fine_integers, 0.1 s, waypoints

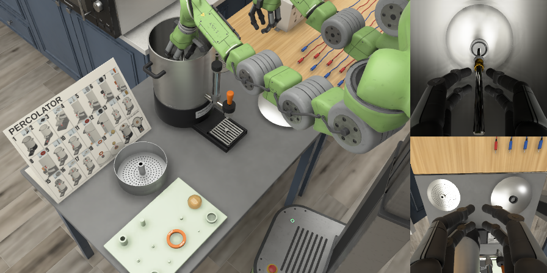R 494 -370 270, 0 0 -100, -97 26 0, 12, tips 19 -14 146, 18 14 147, -18 14 147, -18 -14 146. L 695 -112 253, 27 -7 -96, 26 97 0, 25, tips 18 21 146, 18 -21 146, -18 -20 147, -18 20 146. Base. Camera 137 813 1256, 26 -53 -81, -89 -45 1
49377,-37011,26964,19168,-24884,50,1180,1858,-1368,14620,1842,1413,14669,-1842,1372,14662,-1842,-1406,14626,69472,-11179,25333,3712,28377,-510,2529,1834,2064,14634,1842,-2065,14597,-1842,-2027,14666,-1842,1999,14630,0,0,0

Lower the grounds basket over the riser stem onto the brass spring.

49377,-37038,26951,19164,-24880,60,1178,1857,-1375,14620,1842,1407,14668,-1842,1354,14657,-1842,-1410,14622,69478,-11185,28423,3582,28453,-576,2557,1909,2029,14635,1842,-2064,14697,-1842,-2065,14677,-1842,2013,14625,63,-32,2
